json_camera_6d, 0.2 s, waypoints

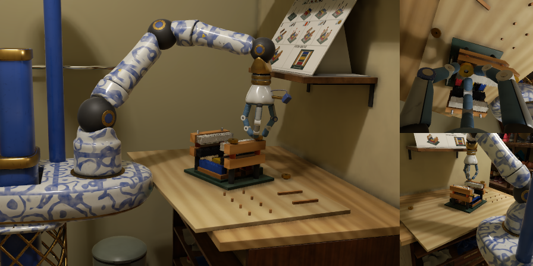R 179 -1 1437, -3 98 20, -93 5 -37, 28, tips 0 -22 147, 15 16 145, -16 14 146. Base. Camera 445, 3 -98 -20
{"arm": {"position": [0.179, -0.001, 1.437], "rotation": [0.369, 0.198, -0.908, -0.929, 0.048, -0.367], "gripper": 0.028, "thumb": [0.000, -0.022, 0.147], "index": [0.015, 0.016, 0.145], "middle": [-0.016, 0.014, 0.146]}, "base": [0.000, 0.000, 0.000]}

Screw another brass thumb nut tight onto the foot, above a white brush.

{"arm": {"position": [0.177, -0.020, 1.441], "rotation": [0.401, 0.196, -0.895, -0.916, 0.055, -0.398], "gripper": 0.038, "thumb": [0.000, -0.028, 0.147], "index": [0.022, 0.016, 0.147], "middle": [-0.023, 0.015, 0.146]}, "base": [0.000, 0.000, 0.000]}
